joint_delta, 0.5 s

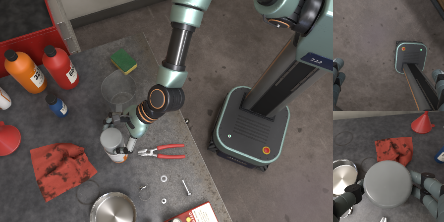R joints -31 136 98 -106 41 6, 591 -567 214, 47 -50 -73, -73 -68 0, 57, tips 0 -38 145, 12 36 146, -12 36 146. L joints 18 141 130 -38 77 -65, 314 326 336, 0 0 -100, 0 -100 0, 126, tips 0 75 145, 12 -74 147, -12 -74 147. Torso joints 706. Camera 741 -375 1011, -34 -9 -94, -37 93 4

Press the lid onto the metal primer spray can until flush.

R459505492466476540485t500537488i500470492m500470492
